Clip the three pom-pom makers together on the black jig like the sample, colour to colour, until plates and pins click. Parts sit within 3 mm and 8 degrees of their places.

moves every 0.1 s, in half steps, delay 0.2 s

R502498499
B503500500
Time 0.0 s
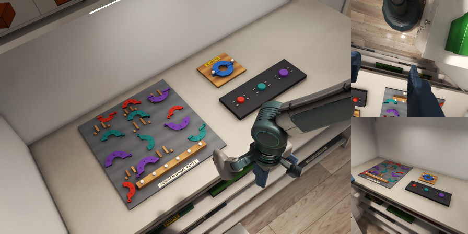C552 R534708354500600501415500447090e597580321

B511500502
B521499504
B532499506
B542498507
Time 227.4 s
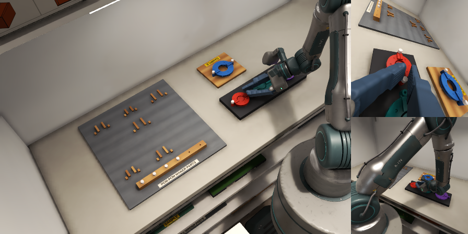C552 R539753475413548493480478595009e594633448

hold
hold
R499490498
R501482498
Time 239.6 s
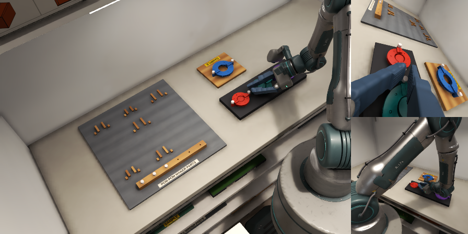C552 R544754478412548493480476595009e598634449

R499504498
R501502498
R500498500
hold
hold
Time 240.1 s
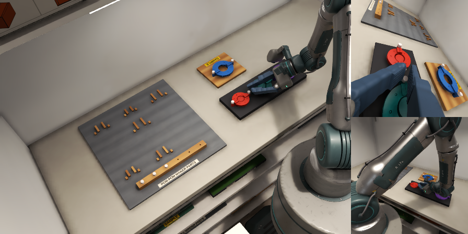C552 R544754478413548493480477595009e598634448

R501498498502500501506
hold
hold
hold
R499496498
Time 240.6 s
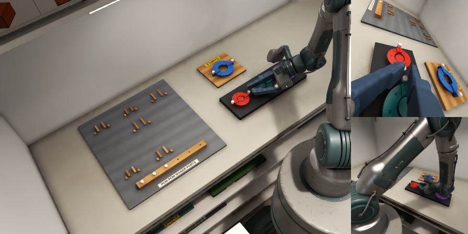C552 R545754478413548493480476595016e598634448

R498486499
R499476498
R492468491
R480468477500498500500
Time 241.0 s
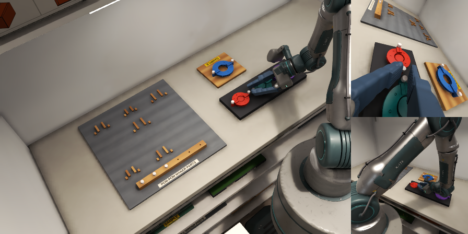C552 R544753478412548493480476595016e598634448

R453478455500494500500
R430490432500490500500
R413496414500488500500
R403496405500488500500
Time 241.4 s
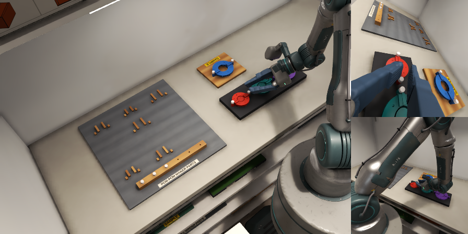C552 R540747474413548492478476595016e595628443

R400496402500486500500
R400498402500486500500
R401498402500486500500
R400498402500486500500
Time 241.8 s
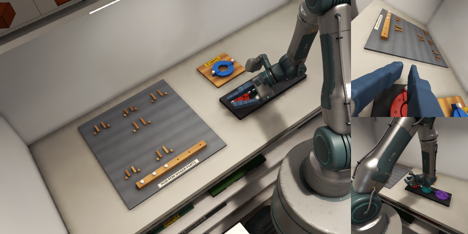C552 R520747455414548484470476592016e581625438

R400498400500486500500
R400498400500486500500
R400498402499486502500
R399498404499486502500
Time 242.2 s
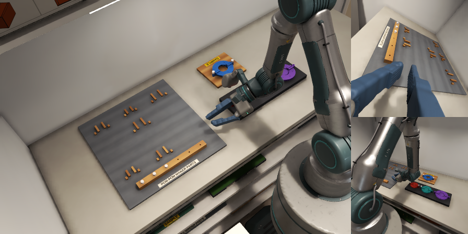C552 R499747435416549476461476589016e563623430

R399498404499486502500
R401496404500488500500
R406498408500488500500
R414500416499488502500
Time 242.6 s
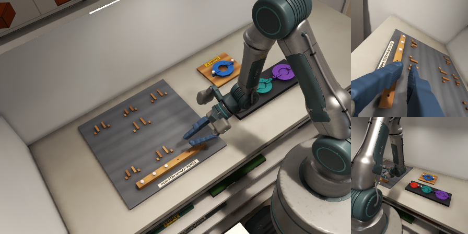C552 R478747415419549467452476584016e547624419

R436510440498492501500
R461516463499494502500
R484518485
R497516495
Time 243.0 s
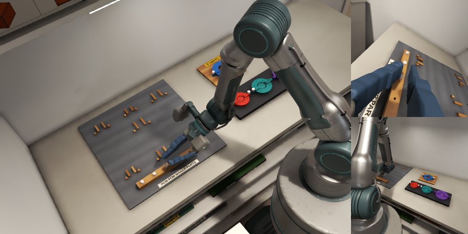C552 R460748397422549461445477580016e535626408

R502508499
R502502501
hold
hold
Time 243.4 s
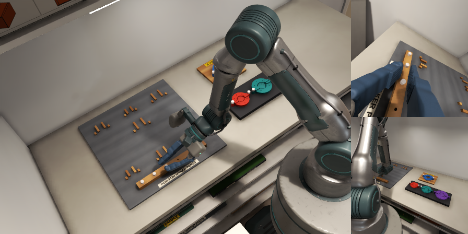C552 R458752395422549460444476580016e531629408

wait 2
R504496501
hold
R504496501
hold
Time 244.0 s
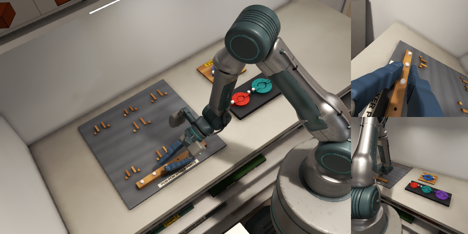C552 R458752396422548460444476580016e531630408

hold
R499502502
R494506505
R494510505
R499510502
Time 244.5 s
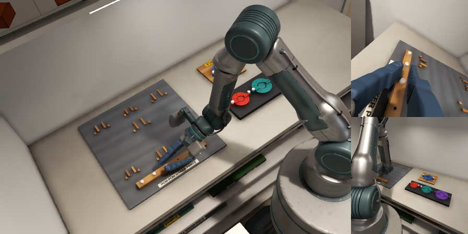C552 R458753396422548460444476580016e531630409

R502510499
R504508499
R505506497
R505504497
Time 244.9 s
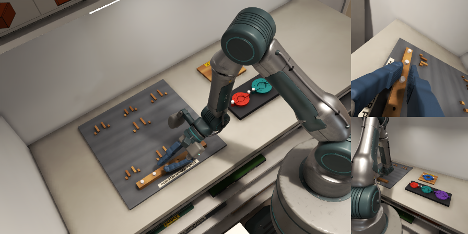C552 R457755396422548460444476580016e529632410

hold
hold
R502500499501500498493
hold
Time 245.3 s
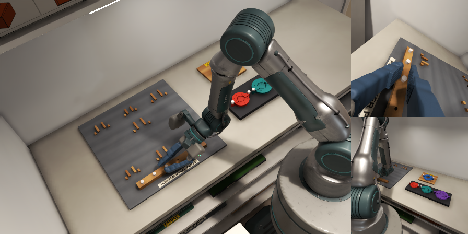C552 R457756396422548460444476580015e528633410

R502500499500500500500
hold
hold
R502500501500500500497
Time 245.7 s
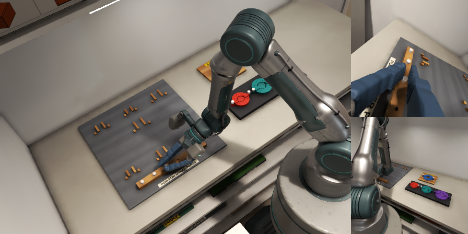C552 R457756396422549460444477580010e528633410

hold
hold
R502486501
R504472501
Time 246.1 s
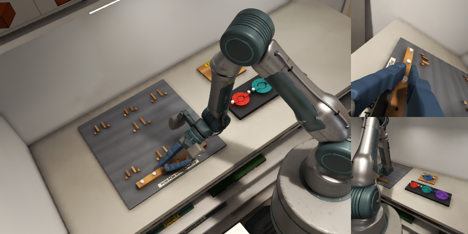C552 R457756396422548460444477580009e528633410

R506454502
R510444503
R523446515500502500500
R540454533500504500500
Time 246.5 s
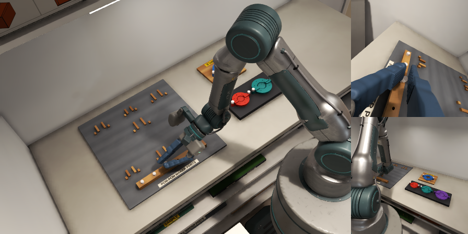C552 R458750396422549460444477580009e531629408

R567472555500506500500
R589486574499506502500
R604496587499508502500
R610498593500510500500
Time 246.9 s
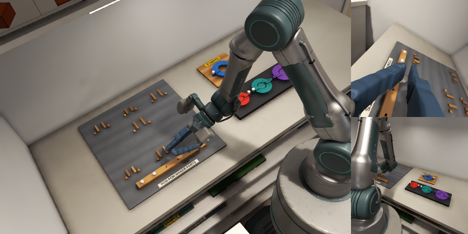C552 R468742405421549463447477582009e542621409

R612498593500510500500
R615498592500510500500
R614498594500510500500
R614498594500510500500
